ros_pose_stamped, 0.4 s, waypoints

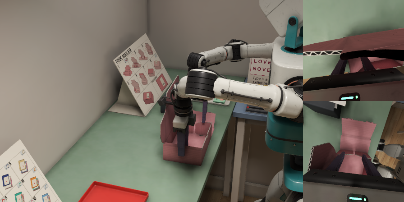R 431 -134 80, 0 0 -100, -100 2 0, 71. L 435 69 54, 0 -10 -99, -2 -99 10, 50. Base. Camera 155 1489 969, 25 -86 -44, -96 -27 -1
right_pose: {position: {x: 0.4314, y: -0.1340, z: 0.0798}, orientation: {x: 0.700, y: -0.714, z: 0.001, w: 0.001}}
right_gripper: {position: 0.0710}
left_pose: {position: {x: 0.4353, y: 0.0692, z: 0.0536}, orientation: {x: 0.999, y: -0.012, z: -0.002, w: 0.052}}
left_gripper: {position: 0.0499}
base: {forward: 0.0000, left: 0.0000, turn_left: 0.000}

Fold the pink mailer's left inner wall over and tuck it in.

right_pose: {position: {x: 0.4303, y: -0.1346, z: 0.0738}, orientation: {x: 0.700, y: -0.714, z: -0.002, w: 0.006}}
left_pose: {position: {x: 0.4356, y: 0.0854, z: 0.0257}, orientation: {x: 1.000, y: -0.012, z: 0.000, w: -0.024}}
left_gripper: {position: 0.0197}
base: {forward: -0.0001, left: 0.0000, turn_left: 0.000}
